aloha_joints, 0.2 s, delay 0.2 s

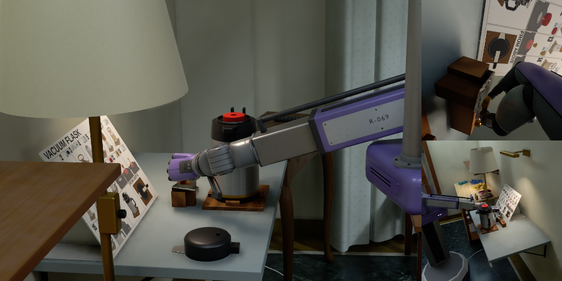R joints -66 71 130 -79 -32 20, 474 613 65, 87 -14 -47, 17 99 2, 5, tips 15 29 121, 15 66 123, 7 33 75, -8 29 68, -17 31 60. Torso joints 706. Base. Camera -1286 804 694, 95 -15 -28, -17 -99 -4
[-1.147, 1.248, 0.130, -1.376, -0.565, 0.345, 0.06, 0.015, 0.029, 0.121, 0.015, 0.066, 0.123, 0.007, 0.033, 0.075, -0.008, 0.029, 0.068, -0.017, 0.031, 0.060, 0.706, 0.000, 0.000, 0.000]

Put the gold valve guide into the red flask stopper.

[-1.151, 1.278, 0.127, -1.330, -0.591, 0.297, 0.00, 0.015, 0.033, 0.120, 0.016, 0.060, 0.122, 0.007, 0.033, 0.075, -0.008, 0.029, 0.066, -0.017, 0.031, 0.061, 0.706, 0.000, 0.000, 0.000]
